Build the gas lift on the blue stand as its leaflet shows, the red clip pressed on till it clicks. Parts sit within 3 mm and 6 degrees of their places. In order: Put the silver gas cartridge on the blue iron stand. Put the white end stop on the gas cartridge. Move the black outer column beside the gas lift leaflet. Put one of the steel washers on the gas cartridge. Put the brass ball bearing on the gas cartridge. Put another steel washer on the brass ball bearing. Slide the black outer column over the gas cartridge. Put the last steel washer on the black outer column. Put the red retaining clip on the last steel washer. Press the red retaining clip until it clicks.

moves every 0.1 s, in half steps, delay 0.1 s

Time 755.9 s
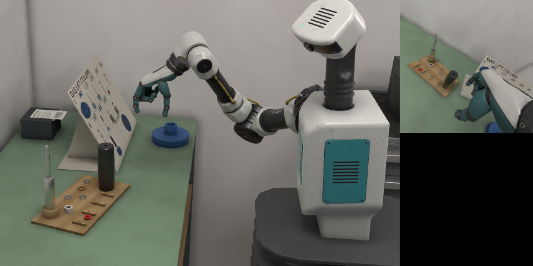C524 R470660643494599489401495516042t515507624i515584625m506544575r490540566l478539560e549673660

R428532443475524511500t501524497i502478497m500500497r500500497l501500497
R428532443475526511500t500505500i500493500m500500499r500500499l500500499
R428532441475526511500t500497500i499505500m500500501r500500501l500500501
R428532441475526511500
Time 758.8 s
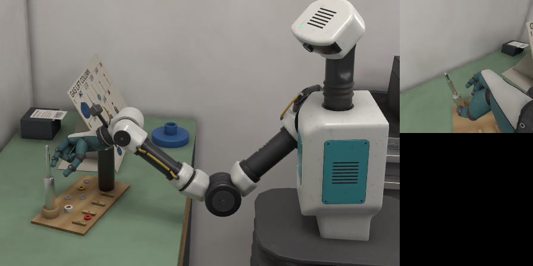C524 R415686600448571452432500574032t515515624i515579625m506544574r490540566l479539560e524694587

R477528483
R477528481i500495500
R481524482i500498500
R485518483t500510498i501490499m500500498r500500498l500500498
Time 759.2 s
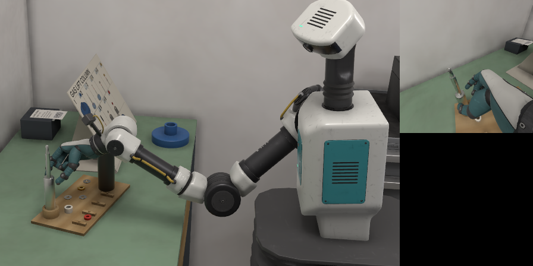C524 R411692597448571452432500574024t515520624i515575625m506544574r490540566l479539560e524693586

R492508488t500503500i500497500m500499500r499500500l500500499
Rt500512498i501488498m500500498r500500498l500500498
Rt499495501i499504501m500500501r500500501l500500501
Rt499496501i499499501
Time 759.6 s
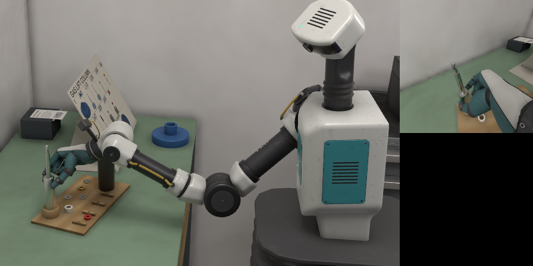C524 R409694596448571452432500574013t515527623i516567624m506543572r490540565l478539558e524692585

Rt500505499i500495499m500500501l501500501
Rt502518496i502483496m500500497r500500497l501500498
Rt503526492i504477492
R502496498m500500497r500500497l501500497
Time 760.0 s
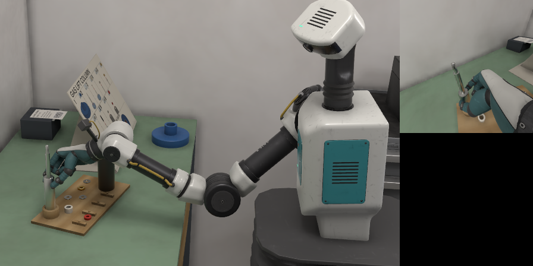C524 R409694596448571452432500574011t515528624i515566624m506543572r490540564l479539558e524692585

Ri503478492m500500497r500500497l501500497
Rt502522493m500500497
Rm500500497r500500497l500500498
Rm500500497r500500497l500500498
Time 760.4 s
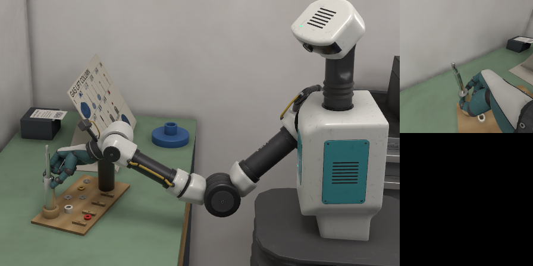C524 R409694596448571452432500574011t515529624i516566624m506543568r490540561l479539555e524692585

hold
R502486498m500500497r500501498l500501498
R502468498
R502446502500504502500
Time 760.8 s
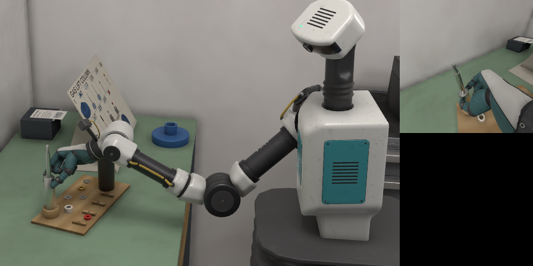C524 R409694596448571452432500574011t514529624i515566624m506543564r490540558l479540552e524692585

R506434509500506502500m500501499r499501499l500501499
R516436532500514500500
R529448563502524500500
R538460589502534500500t504522492m500501500r500501499l500501499
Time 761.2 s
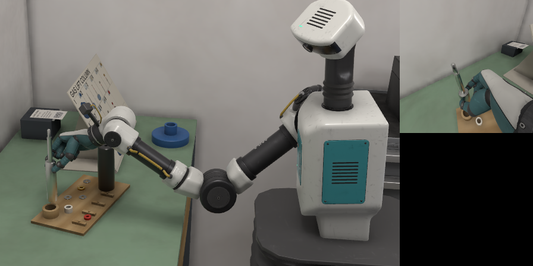C524 R411682600445571456438500578011t514529624i515566624m506544563r490541557l478541551e521690585

R544474600500536500500
R545478605500536500500
R547482603500536500500
R549484603500536500500
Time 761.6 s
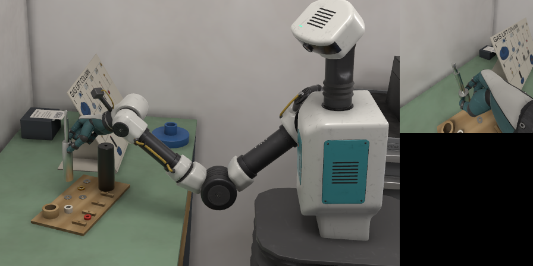C524 R417678618437571468455500589011t515529623i515566624m506545563r490542556l478542551e522692593

R550484601500534500500
R554484600502534500500
R559486595502534500500
R566488592500534500500
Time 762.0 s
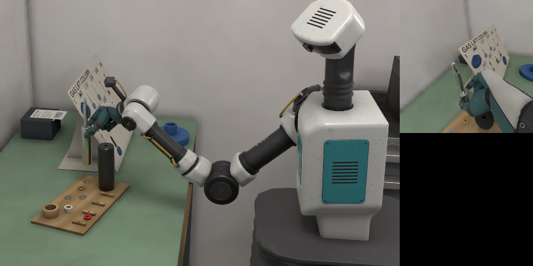C524 R428676642430570486481500598011t515529623i515566624m506545563r490542556l478542551e525694604

R570488591500534500500
R570490591500534498500
R568492593500534498500
R566494592500534500500
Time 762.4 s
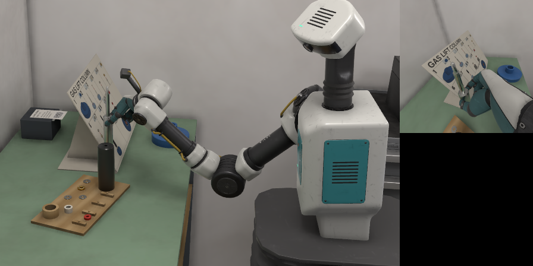C524 R441675662429571503504500600011t515529623i515566624m506545563r490542556l478542551e531696617

R563496594500534500500
R563496594502534500500
R561496595502534498500
R561496595500534498500
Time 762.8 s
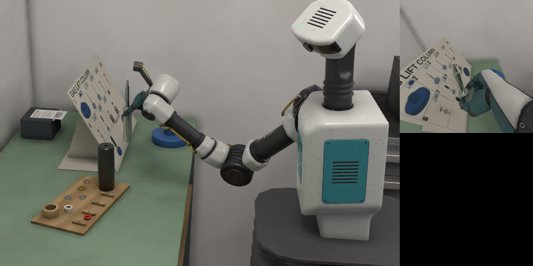C524 R454675681432570519527500596011t515529623i515566624m506545563r490542556l478542551e539694631

R561496595500534500500
R563498596500534500500
R563498596500534500500
R561496593500532500500
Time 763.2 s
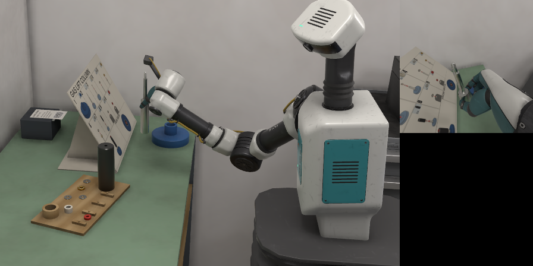C524 R466676702438571534548500588011t515529623i515566624m506545563r490542556l478542551e546689645

R561500593502532500500
R558502589502532498500
R555504584500530500500
R546502566500524500500
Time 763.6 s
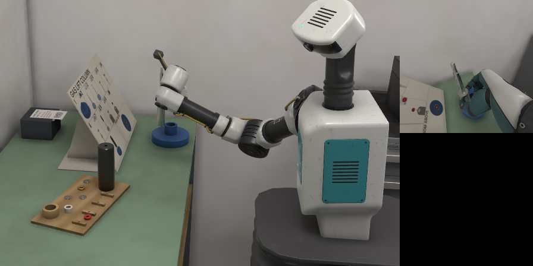C524 R478677721447571547566500575011t515529623i515566624m506545563r490542556l478542551e553683655

R536502548500518500500
R521500527
R510498510500504500500
hold
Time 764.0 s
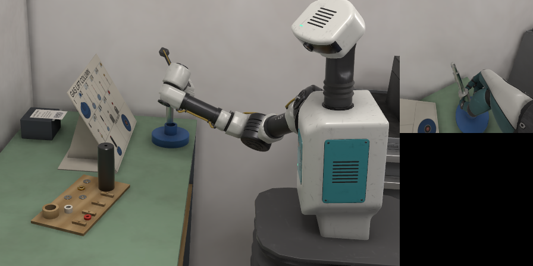C524 R484678731452571552574500568011t515529623i515566624m506545563r490542556l478542551e555679659

hold
hold
hold
R507504497502500502500
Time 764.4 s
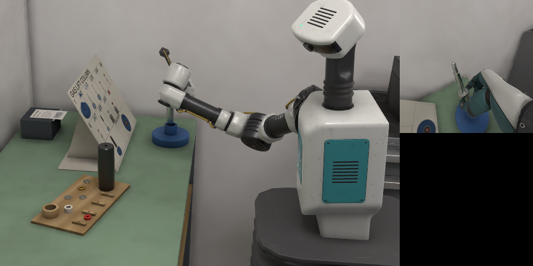C524 R484679731453571552574500567011t515529623i515566624m506545563r490542556l478542551e555679659

R511514498
R511520498
R507516497
R503508496
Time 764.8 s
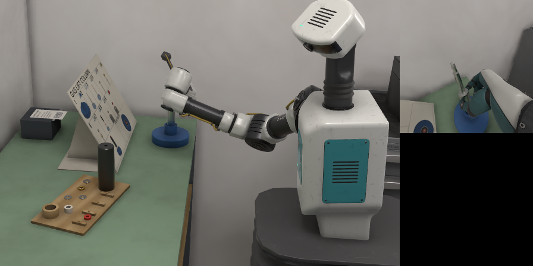C524 R485682731452570553574500567011t515529623i515566624m506545563r490542556l478542551e558679659

hold
hold
hold
hold
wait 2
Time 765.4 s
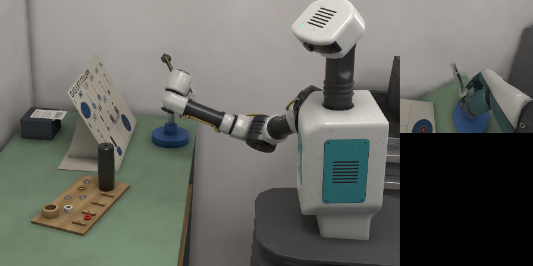C524 R485683731452570552574501567011t515529623i515566624m506545563r490542556l478542551e558680659

R503492496
hold
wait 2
R502506498
R502518498
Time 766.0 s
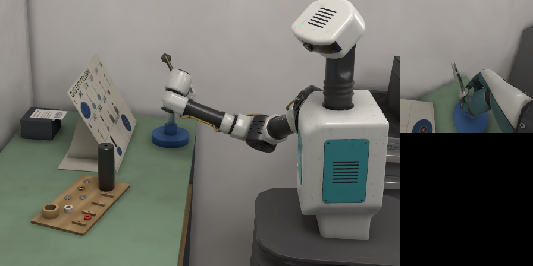C524 R485683731452570552574501567011t515529623i515566624m506545563r490542556l478542551e558680659

R503526496
R503522496
hold
R502502498
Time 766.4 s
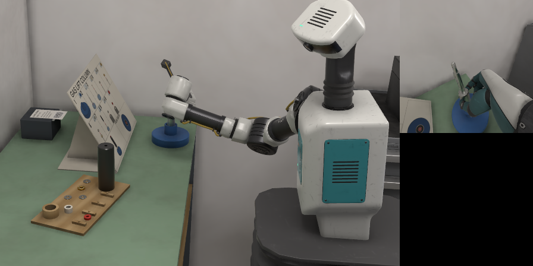C524 R485689731452570552574500567011t515529623i515566624m506545563r490542556l478542551e559682658

hold
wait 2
Rt502511497i502488497
Rt501500500i500499500
Rt500498500i500502500
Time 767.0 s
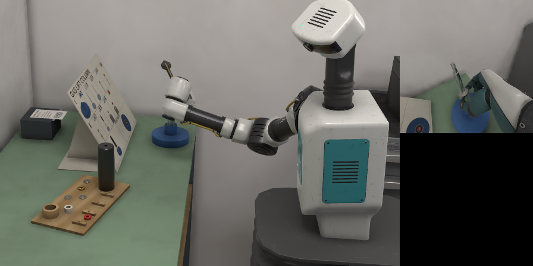C524 R485689731452570552574501567011t515529623i515566624m506545563r490542556l478542551e559682658

Rt500497500i500504500
Ri500503500
Ri500501500
R508490491t500489500i500508500m500499504r500500503l500498503
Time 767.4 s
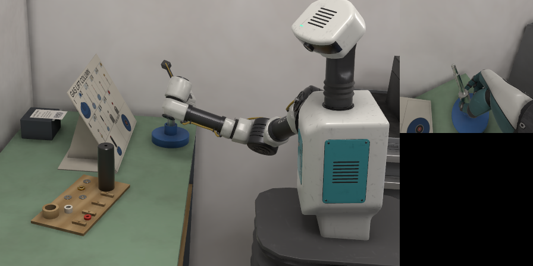C524 R485689731452570553574500567017t514526624i515570625m506545563r490542556l478542551e559682658

R516476481m500500506r500499504
R525460468i500507500m500500506r500498507l501498506
R530448459500498498500m500500506l501500504
R519450445501490494500t501505500i500497500m500499505r500500505l501499505
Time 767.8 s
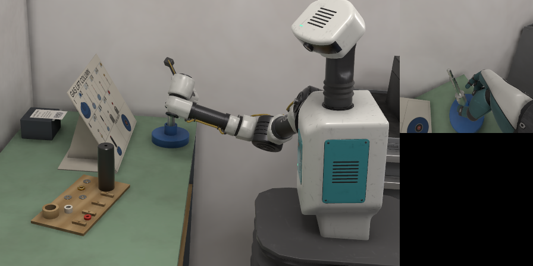C524 R488684727452570553574500567031t514515624i515578625m506545569r490540562l478539556e563680660

R494460427502476490500t501514499i501489499m500499502r500500501l500500502
R470476413502466488500t500504500i500497500m500499502r500500502l500499502
R456484404502462488500t501511499i501489499m500500499r500500499l500500499
R450488401502462488500t500495501i500503501m500500501r500500501l500500501
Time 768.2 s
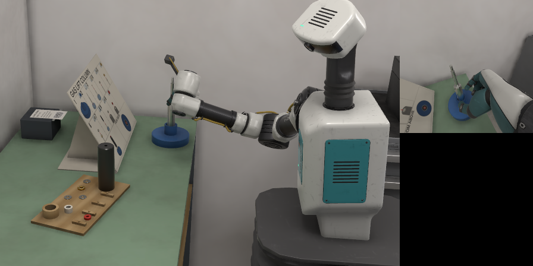C524 R486678712448573545561495579019t515524623i515572625m506543573r490540565l478539559e567679662

R446490400502460490500r500500501
R446492400502460490500i499506501
R448492398502460490500
R447494396502460490500
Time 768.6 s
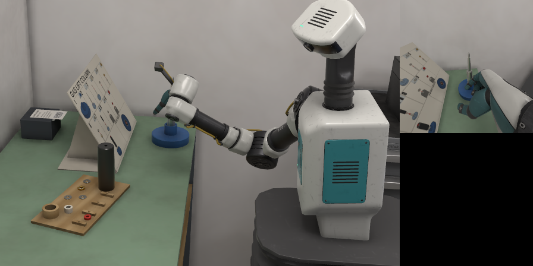C524 R477677695444576533541491591023t515520624i515574625m506543574r490540566l478539559e559690651

R447494396502458492500
R447494398502458492500
R447494396502460490500
R445494396502460490500
